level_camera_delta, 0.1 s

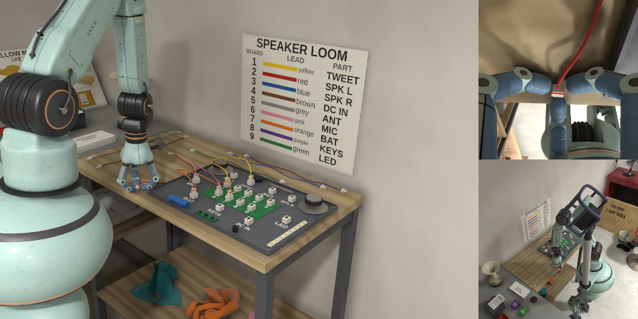R -281 604 1186, -3 100 -4, 35 -2 -94, 18, tips 0 -17 133, 15 9 132, -14 9 132. Base. Camera 603, 1 39 92, 100 -2 0

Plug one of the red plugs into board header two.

R500500500500500500501t500500500i500500500m500500500 B500500500
